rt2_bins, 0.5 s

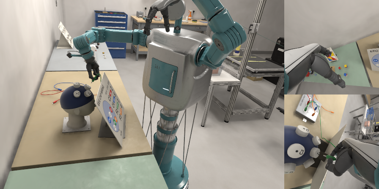R 451 -218 291, 18 52 -83, -83 -37 -41, 2, tips 18 34 106, 19 56 108, 6 45 63. L 429 194 646, 0 0 -100, -100 0 0, 96, tips 15 12 123, 21 -106 124, 4 -106 125. Base. Camera 1063 769 793, -64 -63 -45, -73 68 8

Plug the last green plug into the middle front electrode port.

0 132 125 121 127 132 126 255 128 128 128 128 128 128 128 128 128 128 128 128 128 128 128 0 128 128 128 128 128 128 128 128 128 128 128 128
